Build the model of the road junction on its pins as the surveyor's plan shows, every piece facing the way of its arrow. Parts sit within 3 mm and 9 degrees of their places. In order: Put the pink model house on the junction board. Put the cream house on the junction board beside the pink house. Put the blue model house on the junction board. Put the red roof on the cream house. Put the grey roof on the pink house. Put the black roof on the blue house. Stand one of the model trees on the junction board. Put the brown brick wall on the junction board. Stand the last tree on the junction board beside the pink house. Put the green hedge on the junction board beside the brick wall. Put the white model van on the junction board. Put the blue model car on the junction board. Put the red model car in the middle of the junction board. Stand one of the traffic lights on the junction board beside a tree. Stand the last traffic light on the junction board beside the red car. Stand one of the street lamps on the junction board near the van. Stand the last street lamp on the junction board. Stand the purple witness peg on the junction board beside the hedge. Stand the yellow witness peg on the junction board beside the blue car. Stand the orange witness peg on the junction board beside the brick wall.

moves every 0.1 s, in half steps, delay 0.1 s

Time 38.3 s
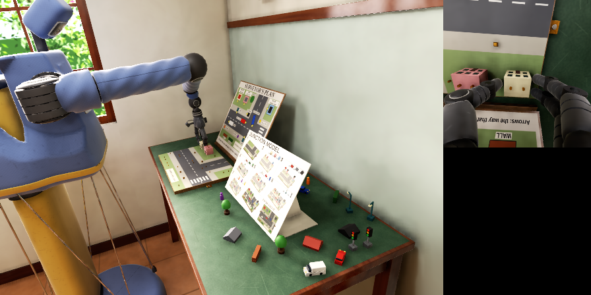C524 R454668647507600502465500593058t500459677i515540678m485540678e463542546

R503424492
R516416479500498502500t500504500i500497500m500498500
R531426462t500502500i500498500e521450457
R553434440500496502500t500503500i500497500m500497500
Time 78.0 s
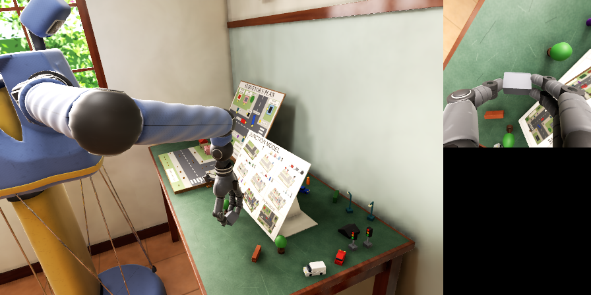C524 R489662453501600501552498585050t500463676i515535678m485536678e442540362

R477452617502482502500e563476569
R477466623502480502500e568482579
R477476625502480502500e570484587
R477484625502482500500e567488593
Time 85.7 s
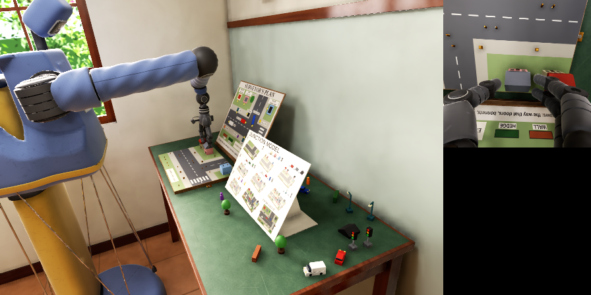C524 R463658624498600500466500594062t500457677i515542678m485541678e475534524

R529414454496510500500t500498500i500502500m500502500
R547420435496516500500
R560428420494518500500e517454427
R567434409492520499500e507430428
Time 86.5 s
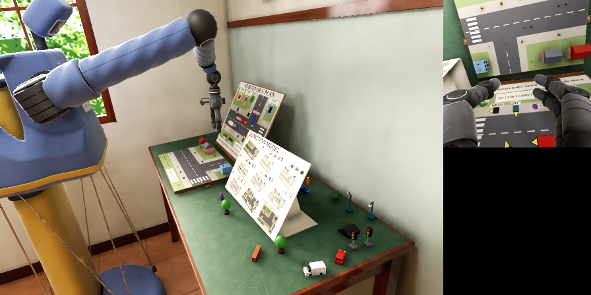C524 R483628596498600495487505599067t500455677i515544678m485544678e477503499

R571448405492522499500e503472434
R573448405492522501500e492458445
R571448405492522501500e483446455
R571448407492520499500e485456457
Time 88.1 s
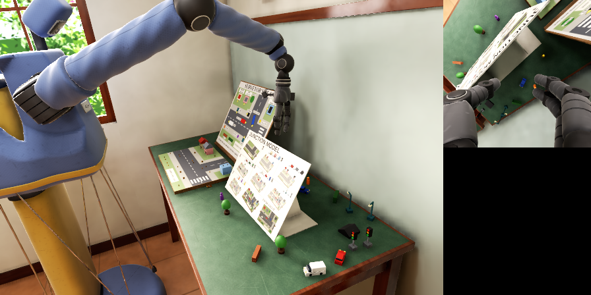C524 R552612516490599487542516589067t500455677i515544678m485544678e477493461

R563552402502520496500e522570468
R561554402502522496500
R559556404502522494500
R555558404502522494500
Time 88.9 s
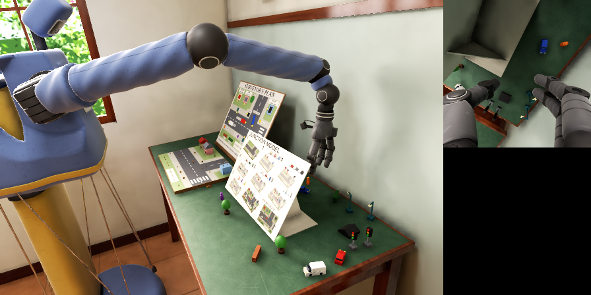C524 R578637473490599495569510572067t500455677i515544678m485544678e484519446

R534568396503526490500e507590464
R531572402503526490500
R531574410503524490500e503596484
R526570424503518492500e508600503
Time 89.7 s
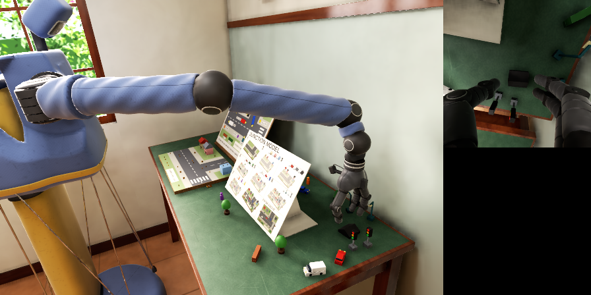C524 R592666438498600500587502549067t500455677i515544678m485544678e485548436

R494506498498502498500
hold
hold
hold
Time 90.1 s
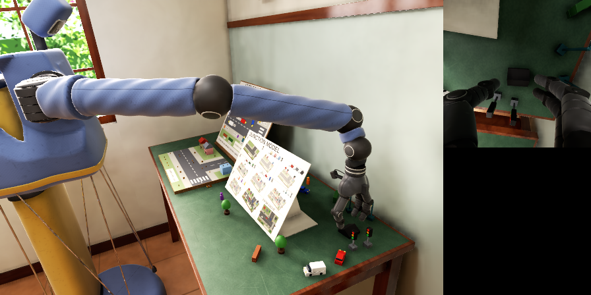C524 R593668437500600500588500547067t500455677i515544678m485544678e485550436

hold
hold
R490494503
hold
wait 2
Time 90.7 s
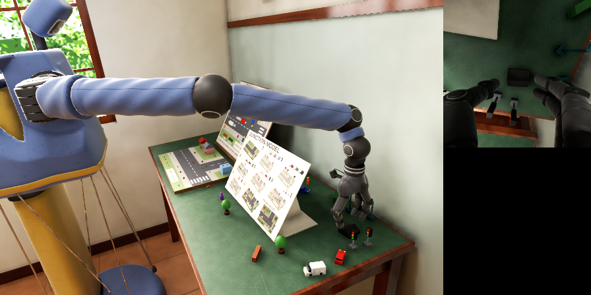C524 R592668437500600499588500547067t500455677i515544678m485544678e484549434

R494500502
R496506502
R498516500500502500500
R498528502
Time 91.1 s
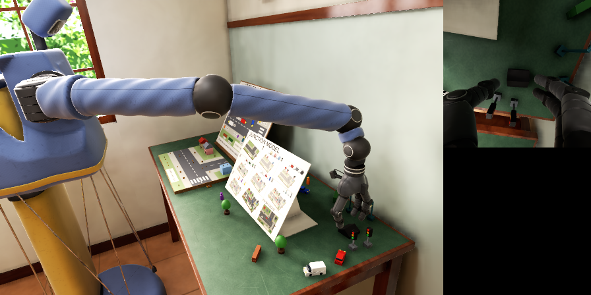C524 R593668437500600499588500547067t500455677i515544678m485544678e485550435

R498538502
R494536500
R494524502
R492508499
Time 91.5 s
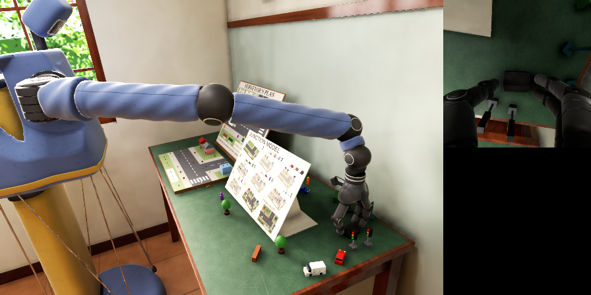C524 R593676437499600500588501547067t500455677i515544678m485544678e485557441

R492500501
R490496499
Rt500504500i500496500m500496500
Rt500511500i500489500m500489500
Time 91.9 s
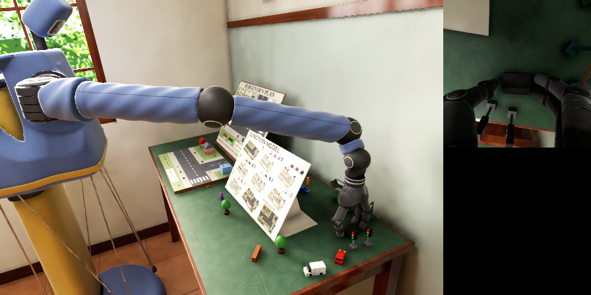C524 R593678437500600500588500547067t500455677i515544678m485544678e485559441

Rt500503500i500498500m500498500
Rt500502500i500498500m500498500
Rt500501500i500499500m500499500
Rt500505499i500495499m500496499
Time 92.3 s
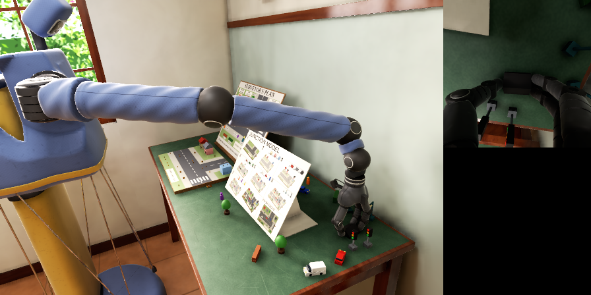C524 R593678437500600500588500547054t500461677i515537678m485538678e485559441

Rt500503500i500497500m500497500
Ri500499500m500499500
Rt500504499i500497499m500497499
Rt500507498i500495499m500495499
Rt500508498i500494499m500495499
Ri500494499m500494499
hold
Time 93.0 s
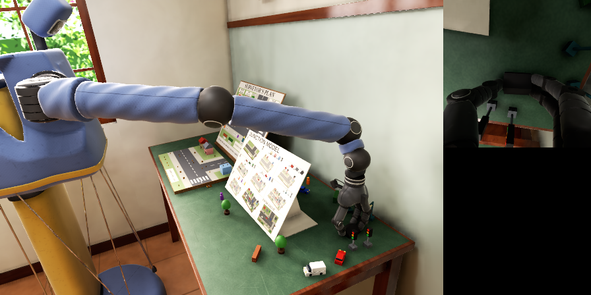C524 R593678437500600500588500547050t500464676i515536678m485536678e485559441

hold
R492482501
R490464503
R485438511500494500500
R480418523500486500500
R471402542500472502500e497424482
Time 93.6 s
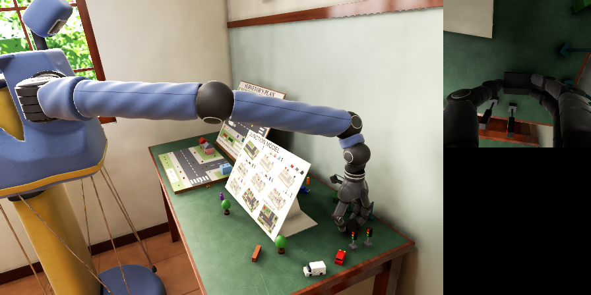C524 R593672438500600499588500548050t500464676i515536678m485536678e485553437

R462398559500460504500e497416490
R458400573500452504500
R458404583500446504500
R453412587500444504500
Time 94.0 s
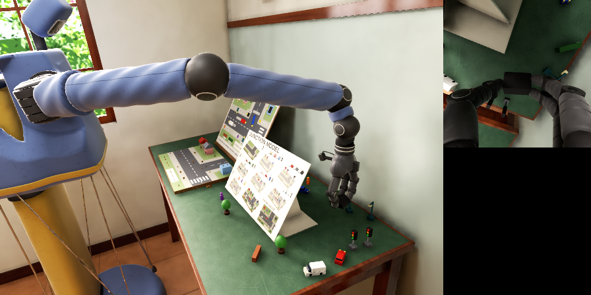C524 R587651449500600499572501569050t500464676i515536678m485536678e482532428

R451412587500442504500
R448414584498442504500e496434530
R443416586498444504500e495432536
R439414588498446504500e490432531
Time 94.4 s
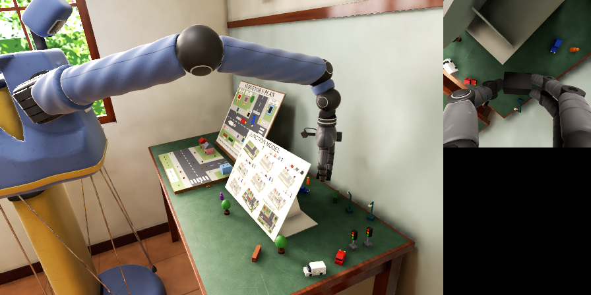C524 R577634467499600498538502592050t500464676i515536678m485536678e479516428

R438416586500446504500e488436527
R434420585500446504500
R428424583500446504500
R420430580500448502500
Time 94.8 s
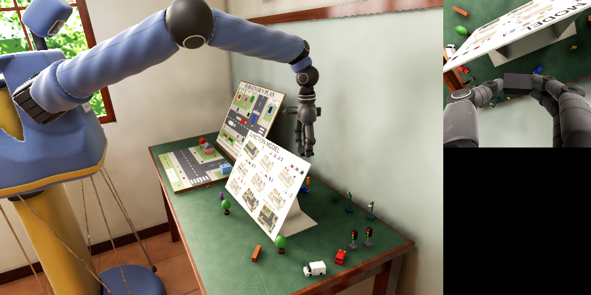C524 R565617484499600496500504600050t500464676i515536678m485536678e475500431

R412438580500448502500e481446513
R402450575498448502500e481450511
R394464572498448502500e482458505
R389482570500448502500e484470499
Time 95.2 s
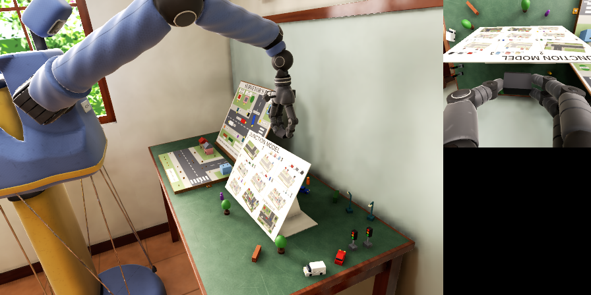C524 R547604500501600495463505593050t500464676i515536678m485536678e470487431

R385494568500448502500e488476501
R385504568500448500500e492484503
R387516568502448500500e497490510
R391530570502448502500
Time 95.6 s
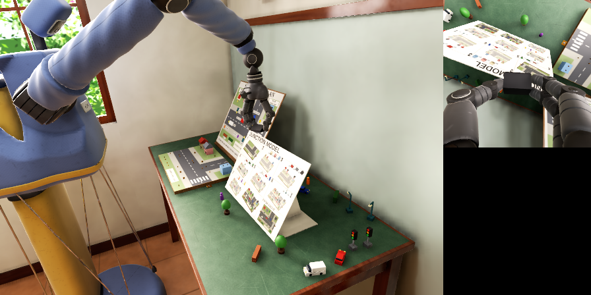C524 R521603516505600495428507569050t500464676i515536678m485536678e466480431

R398540573502448502500
R406554575502446502500
R412564576502446504500e524522556
R420572576502446504500e527528564
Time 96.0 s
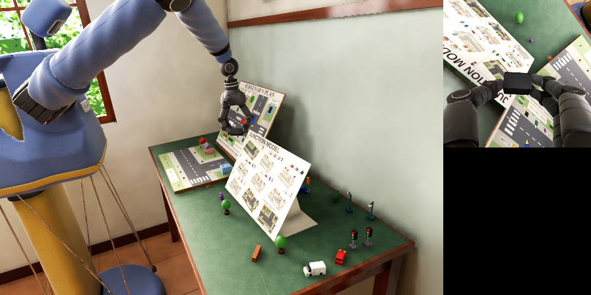C524 R503611529506600497409507541050t500464676i515536678m485536678e468481437

R432580575502446502500e529536570
R447592572502446504500e535552573
R463598569502448504500e534560577
R477602564502452504500e533564575
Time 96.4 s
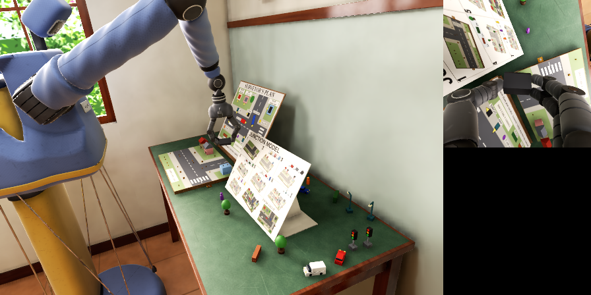C524 R489629544504600499400504503050t500464676i515536678m485536678e474487453

R486602557502456504500e531572568
R493590546502466502500e533590541
R496576534502476502500e530590522
R497556520502484500500e519562515
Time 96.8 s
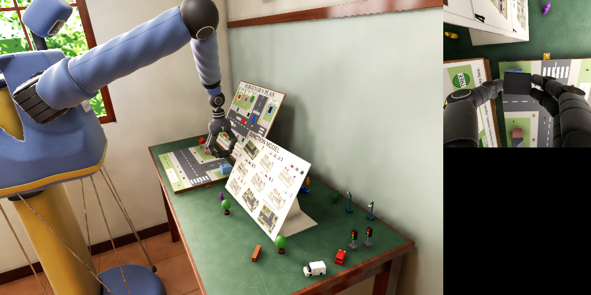C524 R486649556501600500404501472050t500464676i515536678m485536678e480501467

R495536514502490500500e511538513
R495516508
hold
hold
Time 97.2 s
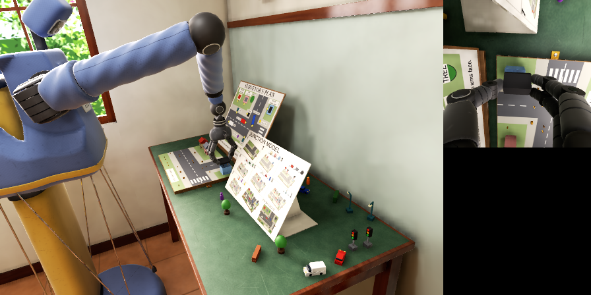C524 R486659559500600500407500464050t500464676i515536678m485536678e483510470

hold
hold
R500498502
R502498500
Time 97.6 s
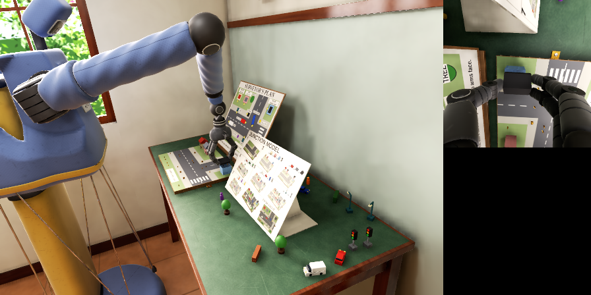C524 R486659559501600501407501464050t500464676i515536678m485536678e483510470

hold
hold
hold
R502502500496500498500
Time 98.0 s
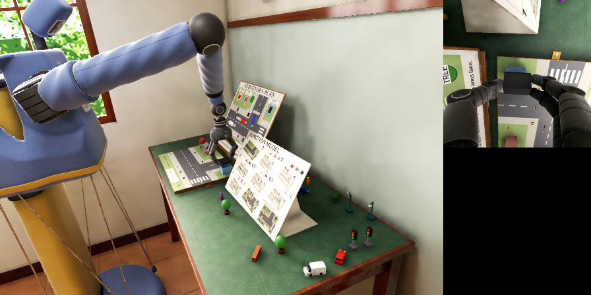C524 R486659559501600501407501464050t500464676i515536678m485536678e483510470

R506506500494500498500
R504506502
R502504500
R500506500
